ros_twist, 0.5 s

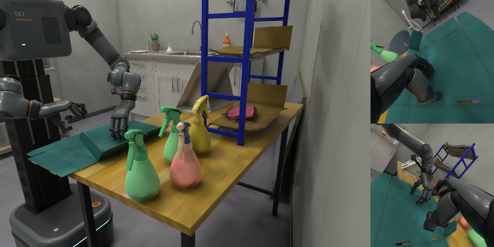R 431 -91 98, 26 50 -82, 39 72 57, 29, tips 17 16 108, 27 78 109, 6 44 75, -13 40 66. L 476 64 18, 1 0 -100, -34 94 0, 54, tips 17 -11 123, 27 -83 124, 6 -79 124, -16 -82 121. Base. Camera 1250 -613 413, -53 78 -34, 83 56 -1

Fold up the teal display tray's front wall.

right_twist: {linear: {x: -0.210, y: 0.076, z: -0.025}, angular: {x: -0.05, y: 0.01, z: -0.04}}
right_gripper: {position: 0.029}
right_thumb: {thumb_x: 0.000, thumb_y: 0.000, thumb_z: 0.000}
right_index: {index_x: 0.000, index_y: 0.000, index_z: 0.000}
right_middle: {middle_x: 0.000, middle_y: 0.000, middle_z: 0.000}
right_ring: {ring_x: 0.000, ring_y: 0.000, ring_z: 0.000}
left_twist: {linear: {x: 0.000, y: 0.000, z: 0.000}, angular: {x: 0.00, y: 0.00, z: 0.00}}
left_gripper: {position: 0.039}
left_thumb: {thumb_x: 0.000, thumb_y: 0.000, thumb_z: 0.000}
left_index: {index_x: 0.000, index_y: 0.000, index_z: 0.000}
left_middle: {middle_x: 0.000, middle_y: 0.000, middle_z: 0.000}
left_ring: {ring_x: 0.000, ring_y: 0.000, ring_z: 0.000}
cmd_vel: {linear: {x: 0.000, y: 0.000}, angular: {z: 0.000}}
